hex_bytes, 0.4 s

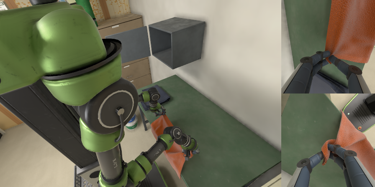R 159 810 366, 16 99 6, -94 13 32, 0, tips 0 -6 145, 12 4 146, -12 3 147. L 34 805 698, 46 87 19, -81 50 -32, 0, tips 0 10 145, 12 -3 146, -12 -3 147. Base. Camera 935, -12 63 77, 98 18 0

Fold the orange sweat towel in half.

77473A90776B848595FFF80080080080080080080080080080578297D73281A7F8FFD800800800800800800800800800800800800
